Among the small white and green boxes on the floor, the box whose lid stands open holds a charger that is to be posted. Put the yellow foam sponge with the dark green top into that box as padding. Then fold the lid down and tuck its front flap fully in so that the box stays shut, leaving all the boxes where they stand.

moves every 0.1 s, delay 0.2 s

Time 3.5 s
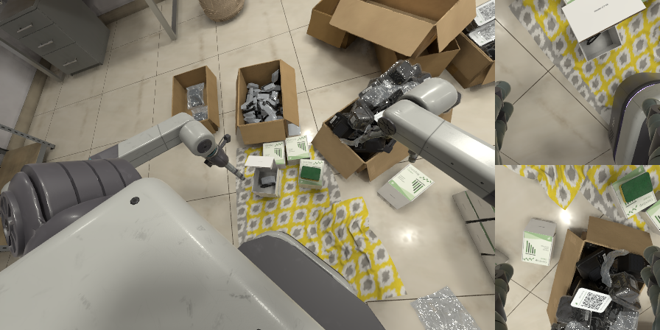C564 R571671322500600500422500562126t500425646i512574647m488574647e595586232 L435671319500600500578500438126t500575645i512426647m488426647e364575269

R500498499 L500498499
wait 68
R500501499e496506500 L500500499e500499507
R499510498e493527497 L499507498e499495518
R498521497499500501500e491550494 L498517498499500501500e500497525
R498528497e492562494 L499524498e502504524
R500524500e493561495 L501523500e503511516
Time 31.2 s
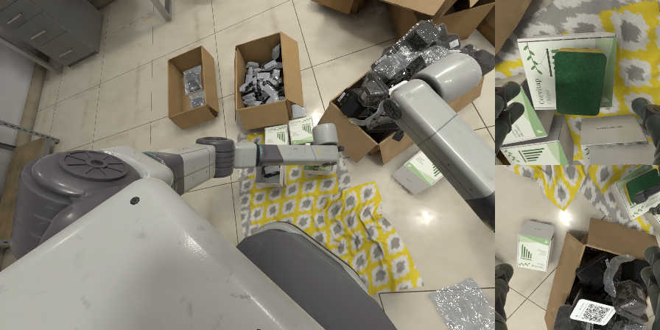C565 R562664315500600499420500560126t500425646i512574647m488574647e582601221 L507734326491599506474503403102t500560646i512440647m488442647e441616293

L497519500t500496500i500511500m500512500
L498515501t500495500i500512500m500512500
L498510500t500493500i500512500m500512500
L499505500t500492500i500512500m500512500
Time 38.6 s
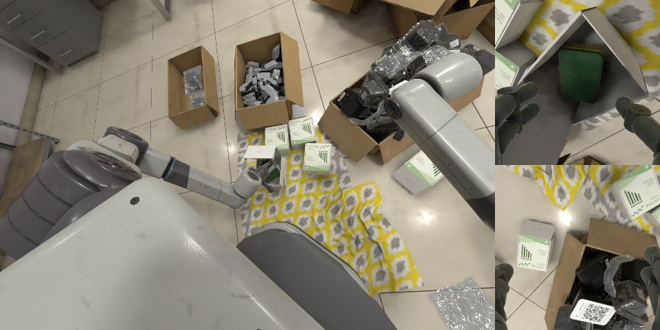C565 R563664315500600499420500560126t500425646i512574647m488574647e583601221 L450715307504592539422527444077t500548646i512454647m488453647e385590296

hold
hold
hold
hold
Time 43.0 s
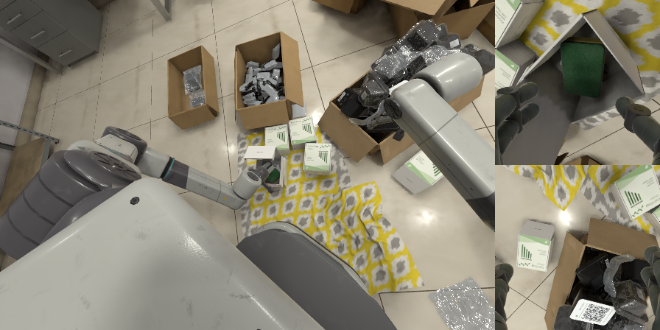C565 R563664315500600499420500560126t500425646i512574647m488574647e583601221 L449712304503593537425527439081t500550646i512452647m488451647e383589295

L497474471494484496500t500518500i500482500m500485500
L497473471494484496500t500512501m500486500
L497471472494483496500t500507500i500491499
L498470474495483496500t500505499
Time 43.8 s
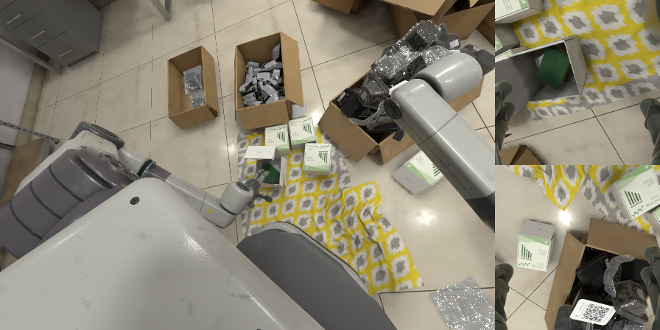C565 R563664315500600500420500560126t500425646i512574647m488574647e583601221 L448689282500598521467520408126t500574645i512427647m488428647e375577296

L500470499493484497500
L502474514493486497500
L504483533493491498500
L505493546494497500500
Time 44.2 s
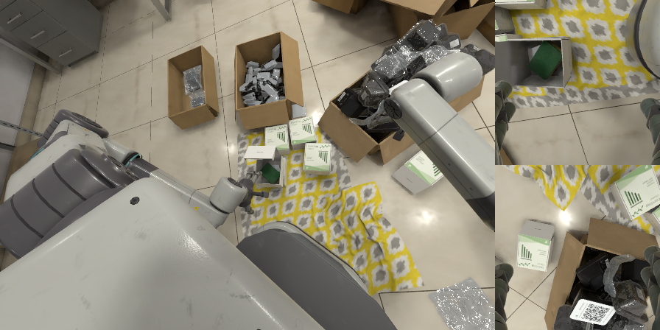C565 R563664315500600500420500560126t500425646i512574647m488574647e583601221 L447679282501599513487513402126t500573645i512427647m488428647e373567300

L506499554495500501500
L506501554495500501500
L505505553495500500500
L505513546496500500500
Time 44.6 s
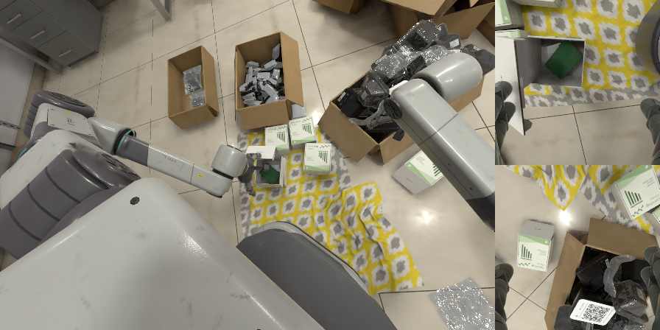C565 R563664315500600499420500560126t500425646i512574647m488574647e583601221 L450678302500600505490505401126t500573645i512427647m488428647e374560305

L504525534497500500500
L503535520
L500536508
L499532501e510527496
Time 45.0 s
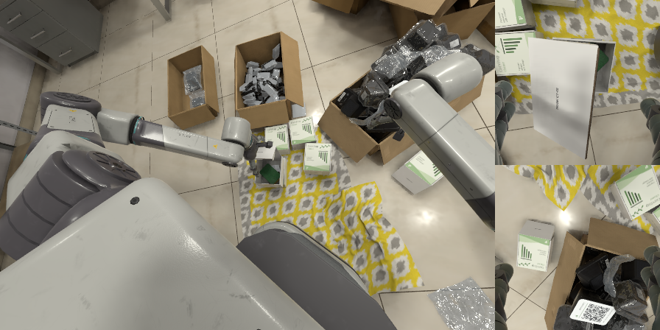C565 R563664315500600499420500560126t500425646i512574647m488574647e583601221 L451688317501600500490500401126t500573645i512427647m488428647e378568306

L498520486502500500500
L498510473503500500500
L496506463505500500500
L496509462507500500500
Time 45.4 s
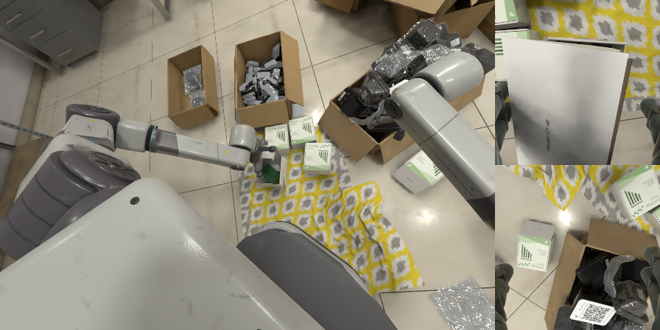C566 R563663315500600500420500560126t500425646i512574647m488574647e583601221 L450698311500600502490502401126t500573645i512427647m488428647e379574303

L496514461508500499500
L496519466509500499500
L497525471509500499500
L498530478509500499500
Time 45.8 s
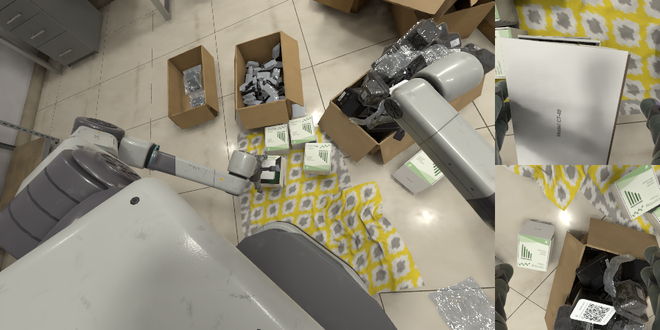C565 R563663315500600499420500560126t500425646i512574647m488574647e583601221 L449703298501599512490512401126t500573645i512427647m488428647e378581296

L498534484509500499500e510529476
L499536490509500498500e513529478
L500533500509500498500e514525482
L500530506507500499500
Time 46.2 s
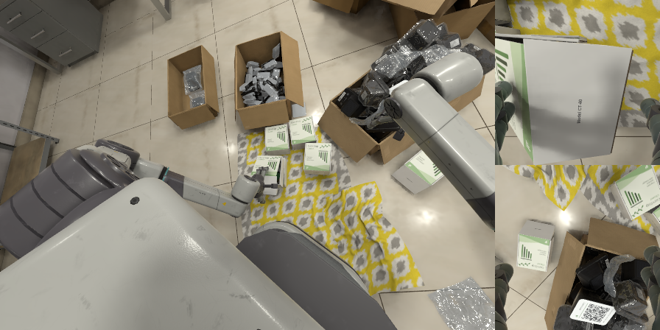C565 R563664315500600500420500560126t500425646i512574647m488574647e583601221 L449718292503597524490525404126t500573645i512427647m488428647e381593286

L502522513506500500500
L502518514505500500500
L501513511504500499500
L500510508503500499500
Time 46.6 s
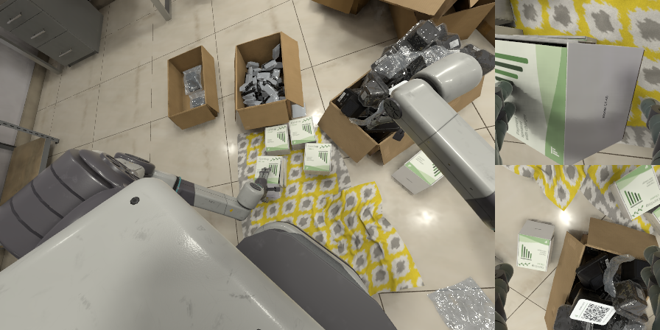C565 R563664315500600500420500560126t500425646i512574647m488574647e583601221 L449728296503594533490533406126t500573645i512427647m488428647e386600281

L500505504
L500501502501500500500
hold
L500500500m500501500
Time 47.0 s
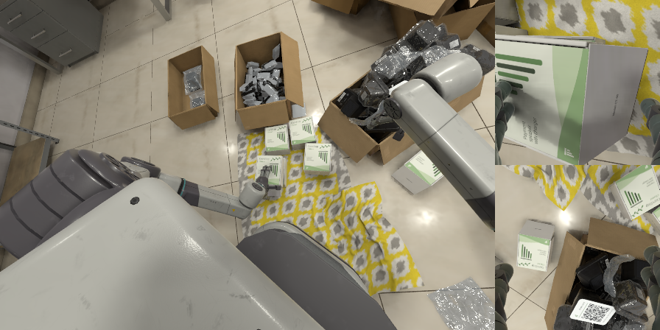C565 R563664315500600500420500560126t500425646i512574647m488574647e583601221 L449731298504593536490536407126t500573645i512427646m488427646e388603280

Lt500496500i500503500m500503500
L500499502500500500500t500491500i500509500m500509500
L500498504501500500500t500488500i500513500m500513500
L500498504501500500500t500490500i500513500m500513500
L500498503501500500500t500492500i500514501m500514501
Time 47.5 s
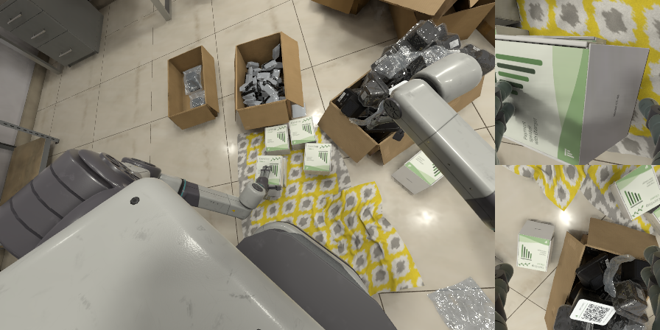C565 R563664315500600499420500560126t500425646i512574647m488574647e582601221 L449731299504593537490537408121t500567645i512430646m488430646e388603280

L500498503502500500500t500494500i500514501m500515501
L500499503502500500500t500495500i500515501m500515501
L500499503502500500500t500495500i500514501m500514501
L500499503i500514501m500513501
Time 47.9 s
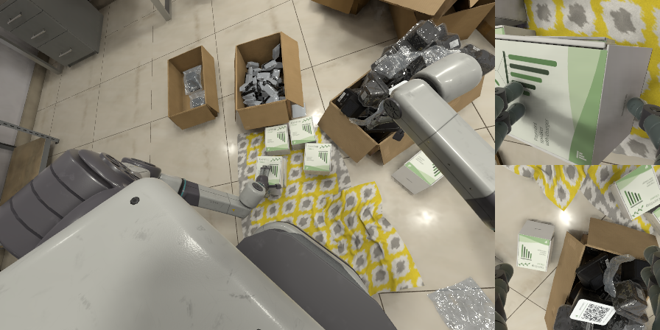C565 R563664315500600499420500560126t500425646i512574647m488574647e582601221 L449731301504591540490541409099t500558646i512442646m488442646e388603279

L500499502501500500500t500502501i500504501m500504501
L500499502501500500500t500501501i500503501m500504501
L500499503502500500500t500496500i500506500m500506500
L500498504502500500500t500495500
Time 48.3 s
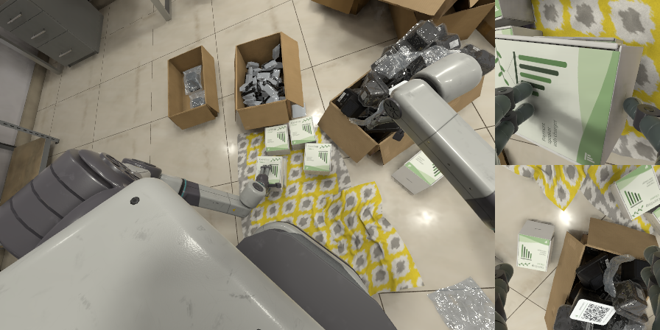C565 R563664315500600500420500560126t500425646i512574647m488574647e582601221 L450730303504590543491543410092t500557646i512448647m488448646e388603279

L500498504502500500500t500494500i500506500m500507500
L500498504t500494500i500506500m500507500
L500498503501500500500t500494500i500506500
L500498502t500493500m500506500
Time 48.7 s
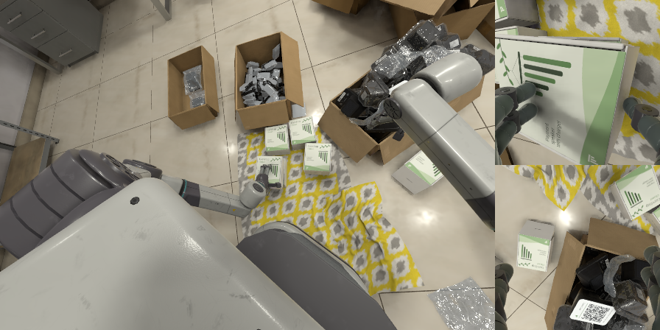C565 R563664315500600499420500560126t500425646i512574647m488574647e583601221 L450730304505589546490546412086t500555646i512452646m488452646e389603279

Lt500493500i500506500m500506500
Lt500493500i500506500m500506500
Lt500493500i500506500m500506500
Li500506500m500507500
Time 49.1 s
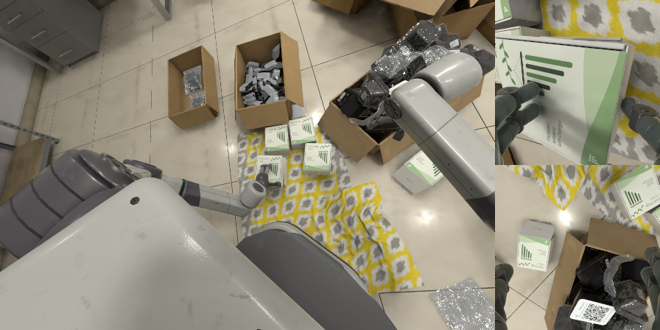C565 R563664315500600500420500560126t500425646i512574647m488574647e583601221 L450730305505588546491547412080t500552646i512455646m488455646e388603279

L500500500500500500500t500493500i500506500
L500498499i500505500m500506500
L499491494t500499501i500498501m500498501
L498482489t500509501i500486501m500486501e491491505
L498472485498500500500t500515500i500479500m500479500e486484508
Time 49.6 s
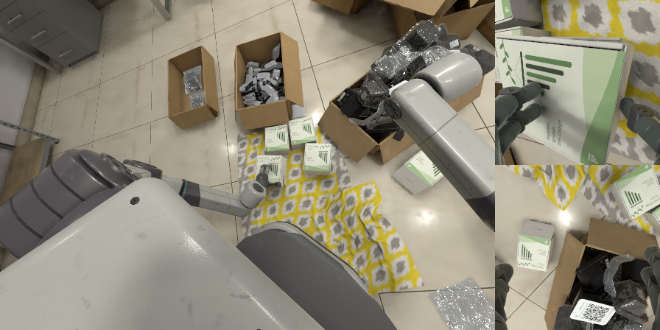C565 R563664315500600499420500560126t500425646i512574647m488574647e582601221 L450728304505588547491547412072t500548646i512458647m488459647e388603278

L498464486496500500500t500515499m500482499e483479511
L499456489494500501500e481473516
L499453493493500501500
L499454495493500501500t500501500
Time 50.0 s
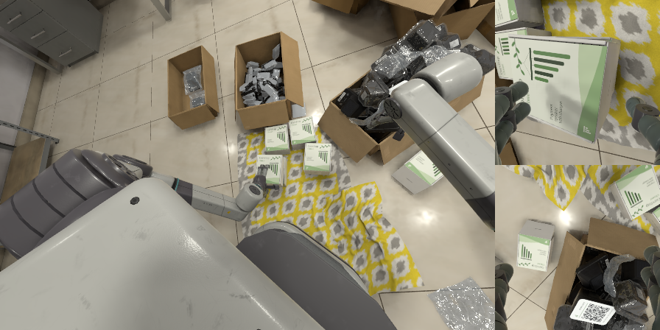C565 R563664315500600500420500560126t500425646i512574647m488574647e583601221 L449717299505590543491544410106t500563646i512439647m488439647e381594283

L499459496493500501500t500499500
L500465496494500501500t500499500
L500472497495500501500
L500484498
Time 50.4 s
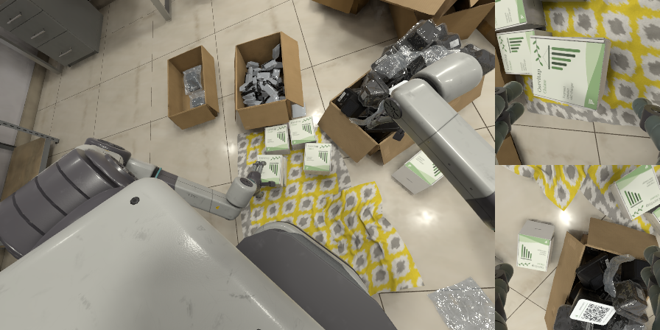C565 R563664315500600499420500560126t500425646i512574647m488574647e583601221 L449700297504594534490534406110t500564645i512438647m488437646e375582290

L500494499
hold
hold
hold
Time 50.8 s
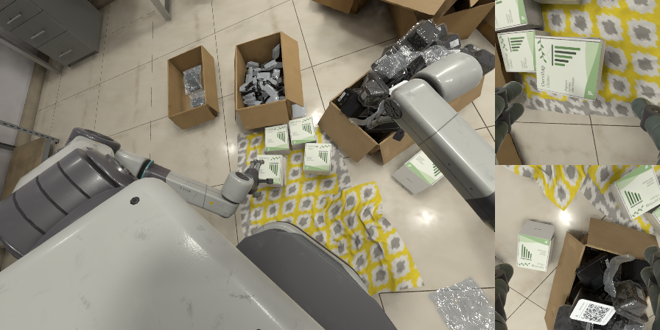C565 R563664315500600499420500560126t500425646i512574647m488574647e583601221 L449695296503595531490531405110t500564645i512438647m488437646e374579291

hold
hold
hold
hold
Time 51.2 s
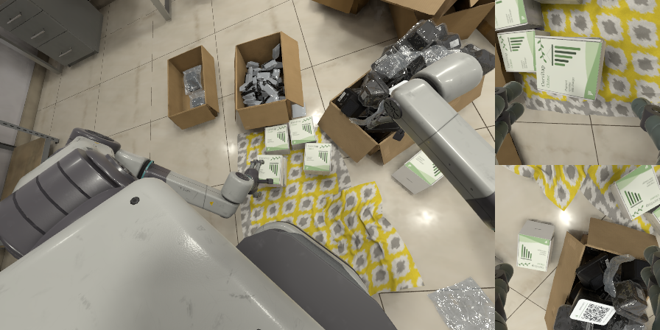C565 R563664315500600499420500560126t500425646i512574647m488574647e583601221 L449695296503595531490531405110t500564645i512438647m488437646e374579291

hold
hold
hold
hold
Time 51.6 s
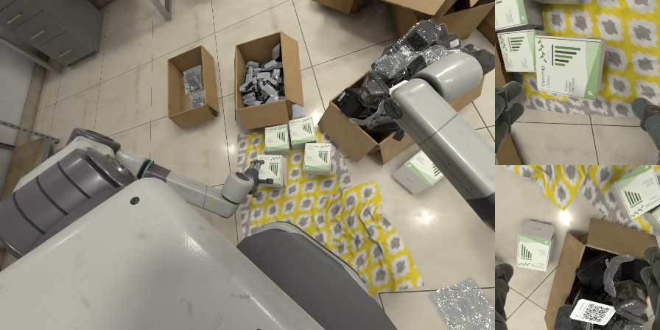C565 R563664315500600499420500560126t500425646i512574647m488574647e583601221 L449695296503595531490531405110t500564645i512438647m488437646e374579291

hold
hold
hold
hold
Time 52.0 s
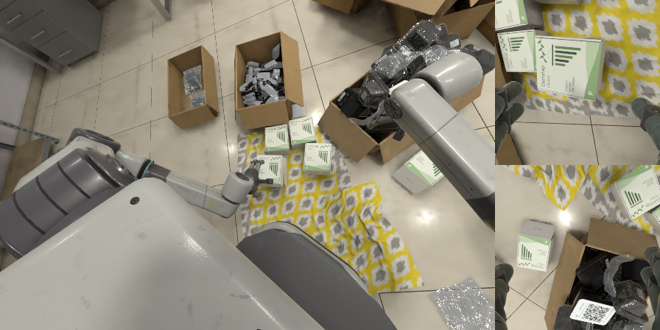C565 R563664315500600499420500560126t500425646i512574647m488574647e583601221 L449695296503595531490531405110t500564645i512438647m488437646e374579291

hold
hold
hold
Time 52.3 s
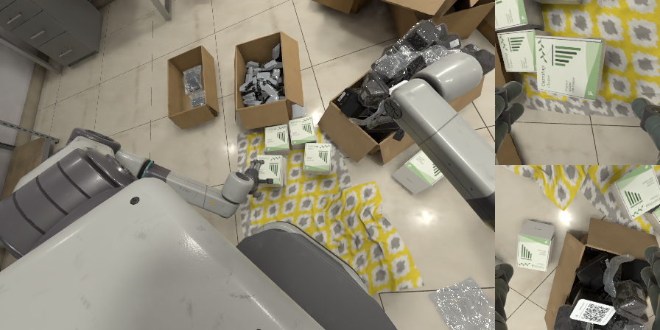C565 R563664315500600499420500560126t500425646i512574647m488574647e583601221 L449695296503595531490531405110t500564645i512438647m488437646e374579291

hold
hold
hold
hold
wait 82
done
